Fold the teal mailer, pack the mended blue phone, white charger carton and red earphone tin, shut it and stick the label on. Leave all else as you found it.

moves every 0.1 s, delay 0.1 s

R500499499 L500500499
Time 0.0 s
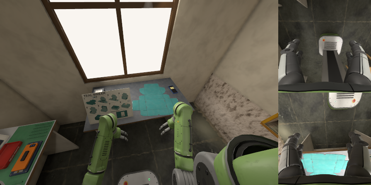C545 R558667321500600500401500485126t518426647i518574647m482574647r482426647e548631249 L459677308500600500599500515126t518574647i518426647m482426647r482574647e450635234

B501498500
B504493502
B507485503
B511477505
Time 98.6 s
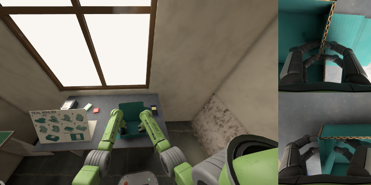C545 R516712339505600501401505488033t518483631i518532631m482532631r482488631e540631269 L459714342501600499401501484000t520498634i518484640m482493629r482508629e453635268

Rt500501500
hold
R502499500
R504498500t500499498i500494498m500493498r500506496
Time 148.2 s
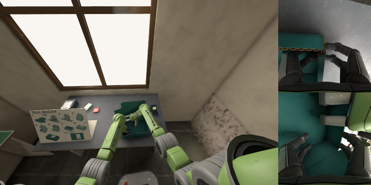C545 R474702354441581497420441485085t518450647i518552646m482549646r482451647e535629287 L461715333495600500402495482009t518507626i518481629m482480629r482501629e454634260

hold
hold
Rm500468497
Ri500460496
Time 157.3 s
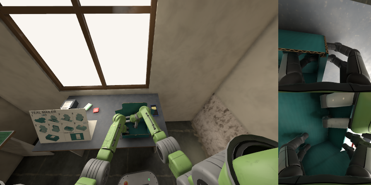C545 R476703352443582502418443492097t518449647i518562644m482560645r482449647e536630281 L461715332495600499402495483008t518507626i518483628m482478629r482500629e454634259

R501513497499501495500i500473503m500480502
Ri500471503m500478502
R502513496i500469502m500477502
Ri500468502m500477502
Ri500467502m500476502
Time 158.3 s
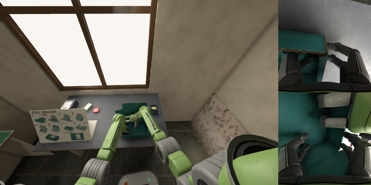C545 R475702352442582503418443492091t518449647i518556646m482554646r482449647e536630281 L461715332495600499402495483008t518507626i518482628m482478629r482500629e454634259

R504515497i500463499m500474500 Lt500496498i500510495m500514493r500485489
R504512497i500462498 Lt500494497i500513493m500518491r500482486
R503510496i500462498 Lt500495497i500514492
R503508497i500463497m500476499 Lm500518490r500482485
R504508497i500464497
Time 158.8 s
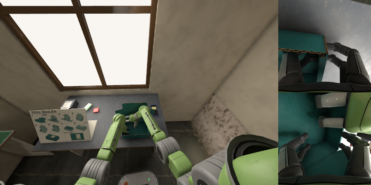C545 R474701352443582503418444492085t518449647i518551647m482548647r482449647e536630281 L462715332495600499402495483006t518505626i518482628m482478629r482500629e454634259

hold
R505510497i500468497m500482499
Rm500484499
R506511497i500470497m500485499
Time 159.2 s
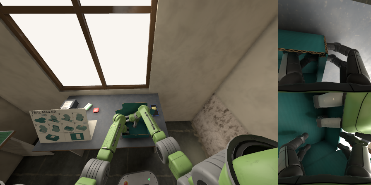C545 R474701352444583503417445493083t518449647i518548647m482546647r482449647e536629281 L462715332495600499402495483006t518505626i518482628m482478629r482500629e454634258

Rm500486499
Ri500471497m500487500
Ri500472497m500488500
Rm500489500
R507513497i500473497m500490500
R508516497m500491500 L500503499
R508518497i500473498m500491500 L500505499
R508520497m500490500 L500506499
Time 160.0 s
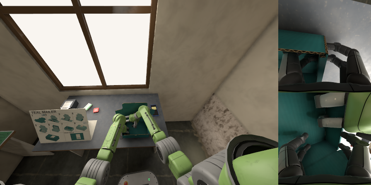C545 R475702352444583503418444492087t518449647i518553646m482550647r482449647e536630281 L462715332495600500402495483007t518505625i518482628m482478629r482500629e454634259

R508521497m500489500 L499508499
R508522497m500488500 L499509499
Lm500518491r500482486
R506520497i500464499m500485501 Lr500482487
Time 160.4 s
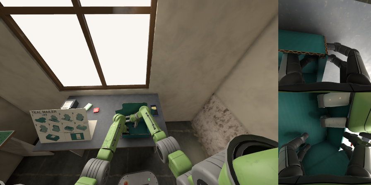C545 R475703353442582503418443492092t518449647i518557645m482555646r482449647e536630283 L461715333495600500402496483007t518505625i518483627m482478628r482500628e454635260

Ri500462499m500483501 L499509499
Ri500461499
Ri500460498m500482501
R505518496i500459498m500481502 L499508499
R504515496i500458498m500480502 L498506499
R503513497i500457498 L497504499
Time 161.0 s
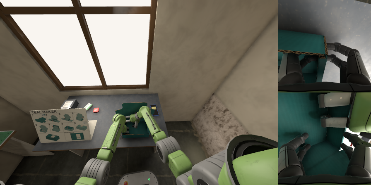C545 R475703353442582503418443493091t518449647i518556646m482554646r482449647e536630282 L461715333496600500402496483007t518505625i518482627m482478629r482500628e454635259

R503512497i500457497m500480501 L496503499
R503512497i500458496m500481501 L495502499
R504512497 L494502499
Rm500482500 L493502499t500497498m500519490
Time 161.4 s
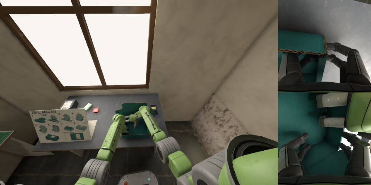C545 R474702352443582503418443492087t518449647i518552647m482550647r482449647e536630281 L461715332496600500402496483007t518505626i518482628m482478629r482499628e453634259

R505514497i500460495m500483500 L493502499
hold
Rm500484500
hold
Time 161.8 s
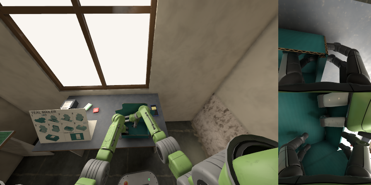C545 R474702352443582503418444493087t518449647i518552646m482550647r482449647e536630281 L460715332495600500401495484007t518505626i518482628m482477629r482499629e453635258

Ri500460495m500485500
Rm500485499
R504512496499501495500i500480500m500493500r500501500 L496503499
R502508495499503495500m500494500 L498503499
R500502495499504495500i500479500 L499502499
R499496496499502496500
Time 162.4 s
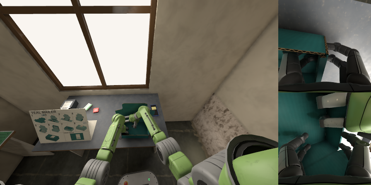C545 R474701351445584504416446496084t518449647i518549647m482548647r482449647e536630279 L460715331495600499401495484007t518505626i518482628m482477629r482499629e453634258

R499492497 L500503499
R500492498m500499500
R500494498i500492499m500504500
Ri500508500m500506500
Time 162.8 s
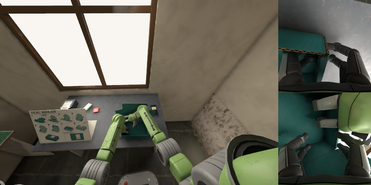C545 R474698350447585504415447496068t518449647i518533646m482546647r482449647e536629278 L460715331495600499401495484007t518505626i518483628m482477629r482499629e453634257

Ri500516500
Ri500516500
hold
hold
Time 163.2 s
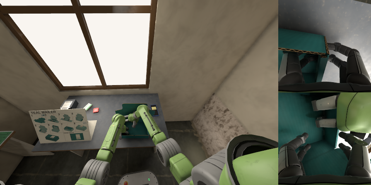C545 R474698350447585504415447496084t518449647i518549647m482550647r482449647e536629278 L460715331495600499401495484007t518505626i518483628m482477629r482499629e453634257

hold
R500505500
R501510500
R502510500500501500500
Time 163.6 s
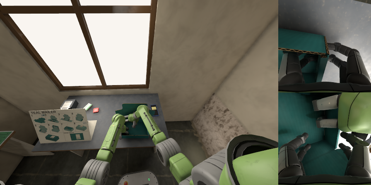C545 R474700350447585504415447496085t518449647i518550647m482550647r482449647e535629278 L460715331495600499401495484007t518505626i518483628m482477629r482499629e453634257

R502507500
R502507499 L499504499
R503509499
R503510499m500498500
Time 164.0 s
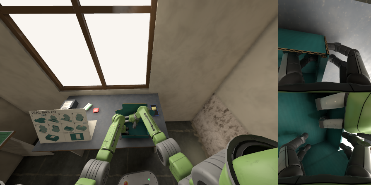C545 R475702351446584504416446497091t518449647i518556645m482555646r482449647e535630279 L460715332495600500401495484007t518505626i518483628m482477629r482499629e453634258

R502511498i500494501
R502513498i500492502m500494500 L499505499
R502514498i500489502m500492501
R503515498i500486503m500490501
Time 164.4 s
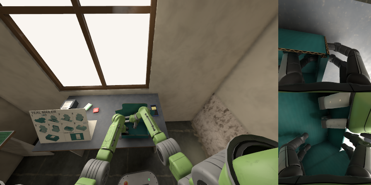C545 R475703352444583505417444496095t518449647i518561645m482559645r482449647e536630280 L460715332495600500401495484007t518505626i518483628m482477629r482499629e453635259

R502516497i500483503m500487502
R502516497i500480503m500485502
Ri500477503m500483502
Ri500475503m500481502
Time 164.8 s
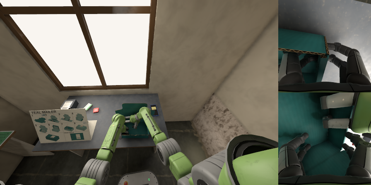C545 R475704352443582505418443496096t518449647i518562645m482559645r482449647e536631280 L460715332495600500401495484007t518505626i518483628m482477629r482499629e453635259

Ri500473503m500479502
Ri500471503m500478502
Ri500469503m500477502 Li500514492
Ri500468502m500476502
Ri500467502m500475502
Ri500466501m500474501
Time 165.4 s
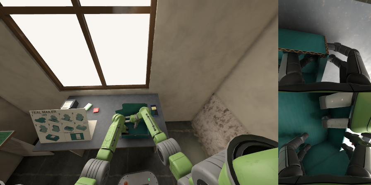C545 R475703352443582505418443495094t518449647i518559645m482556646r482449647e536631280 L460715333495600500401495484007t518505626i518483628m482477629r482499629e453635259

Ri500465501m500474501
Ri500464500m500474500 Lt500497499i500510495m500514494r500488492
Ri500463500m500473500 L500502499t500499500i500503499m500504499r500497498
Ri500462499 L500500499t500501500i500499500m500499500r500501500
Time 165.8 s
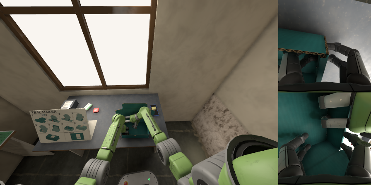C545 R475703352442581505418442495091t518449647i518557646m482554646r482449647e536631280 L460715332495600500402495483007t518505626i518483628m482477629r482499629e453634259

Ri500462499m500473500 L501500499t500502500
Ri500461498m500473499 L502499500t500503500i500498500m500498500r500502500
L502497501t500503500i500497500m500498500r500503500
Ri500462498m500474499 L502497502500501500500t500510502i500492501m500493501r500511500
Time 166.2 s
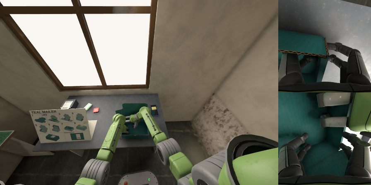C545 R475702352442581505418442495088t518449647i518554646m482551647r482449647e537631280 L461714332495600499402495483012t518508626i518481628m482475629r482502629e454634259

Ri500462497 L502497504500505500500t500516504i500487504m500488509r500523500
Ri500461497 L501496506500509500500t500516505m500490508r500524502
L501495506500511500500i500494501m500495504
Ri500461497 L501496505500510500500i500500499m500501497r500508501
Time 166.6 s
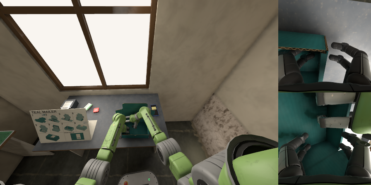C545 R475702352442581505418442495088t518449647i518553646m482551647r482449647e537631280 L461712333495600500400495496042t518526631i518469631m482464636r482526631e454634259

Ri500460497 L501499503499506500500t500502500i500502499m500503495
Lt500501499i500503500m500504495
L500501502i500503500m500504497
Lm500504499
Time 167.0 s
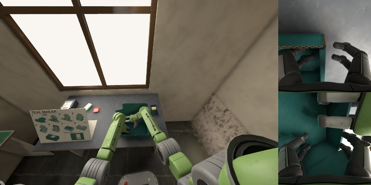C545 R475702352442581505418442495088t518449647i518553646m482550647r482449647e537631280 L462712333495600500400495500040t518528631i518471631m482469631r482527631e454634260

Lm500504500
Lm500503500
Rm500476498 L501502503
L501502505
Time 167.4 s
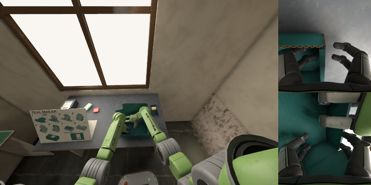C545 R475702352442581505418442495087t518449647i518553646m482550647r482449647e537631280 L462712334495600500400495500039t518528630i518472631m482472631r482527631e454634260

Ri500460496
hold
hold
Rm500477499
R506517496t500498500i500462497m500480499r500498500
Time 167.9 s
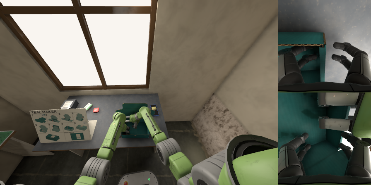C545 R475702352442582505418442495087t518449647i518552646m482550647r482449647e537631280 L462712334495600500400495500039t518528630i518472631m482472631r482527631e454634261

R505513496
R503508496i500463498m500481500
R502504496i500465498m500483500
R503501496i500469498m500488500
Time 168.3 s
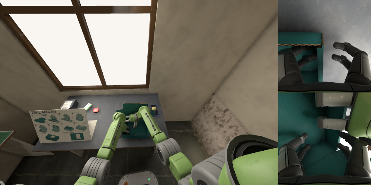C545 R475700351444583504417444497078t518447647i518542647m482540647r482448647e536630279 L462712334495600500400495500039t518528630i518472631m482472631r482527631e454634259

R503498496i500474498m500493500
R504494496i500480498m500499500
R506489496i500486498m500506500 L500500499
R506489497i500493498m500514500 Lm500502499
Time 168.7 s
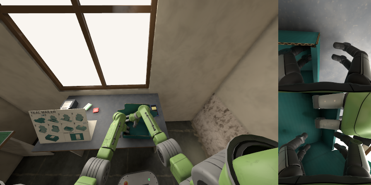C545 R476696350447585504415447497062t518447647i518525647m482539647r482448647e537629276 L462712333495600500400495500039t518528630i518472631m482471631r482527631e454634258

Ri500509500m500515500
Ri500523501
Ri500524500m500506499
Ri500518499
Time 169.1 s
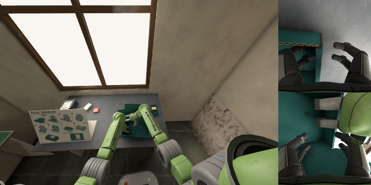C545 R477696350447585504415447497083t518447647i518546647m482552647r482448647e537628276 L462712333495600500400495500039t518528630i518472631m482472630r482527631e454634258

hold
hold
R518487491498502495500 L505490501501504498500
R536476483497505490500 L509480503500508497500
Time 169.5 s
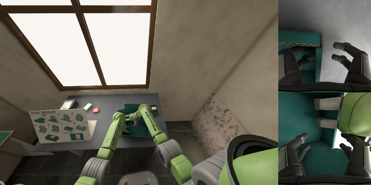C545 R482692347451587504413451500089t518447647i518552646m482553646r482448647e538628274 L463709333497600500400497503039t518528630i518472631m482472630r482527631e454633257

R545474480497505488500 L507471502500506497500
R547478479496504488500 L502467499500502496500
R549486478497502489500 L498463500499500492500
R550492480498501491500 L494461499498499489500
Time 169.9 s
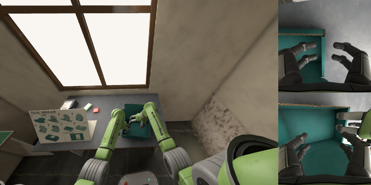C545 R502684340466594503406466506090t518447647i518553646m482553646r482448647e543624264 L464695334505600501400505507039t518528630i518472631m482473630r482527631e453630257

R551496480498500492500 L487462498498500488500
R547497481499500492500 L481466497498500490500
R530499487499500494500 L486479497499500494500
R511500494
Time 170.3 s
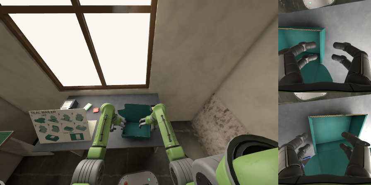C545 R518683334474596503404473507090t518447647i518553646m482553646r482448647e547623256 L459683333517599500402517507039t518528630i518472631m482473630r482527631e450625256

R502500499
L500500500499500500500
hold
hold
